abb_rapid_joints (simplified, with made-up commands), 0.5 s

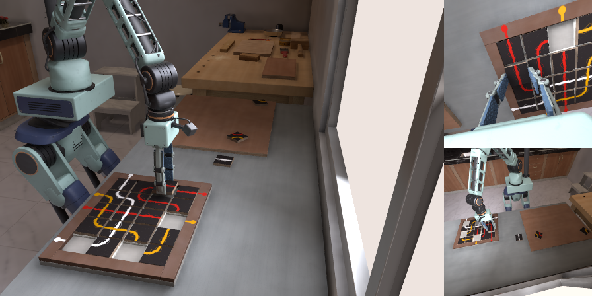R joints 36 43 2 96 -2 42 -34, 460 -301 52, 0 0 -100, 1 -100 0, 54. Torso joints 356. Base. Camera 761 -1087 573, -17 88 -45, 98 19 2
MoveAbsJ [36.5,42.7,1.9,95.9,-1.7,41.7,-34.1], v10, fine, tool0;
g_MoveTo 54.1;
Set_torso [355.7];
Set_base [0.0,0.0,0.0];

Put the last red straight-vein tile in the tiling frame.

MoveAbsJ [36.4,43.5,1.8,95.9,-1.7,40.8,-34.1], v20, fine, tool0;
g_MoveTo 47.4;
Set_base [-0.1,-0.1,0.0];
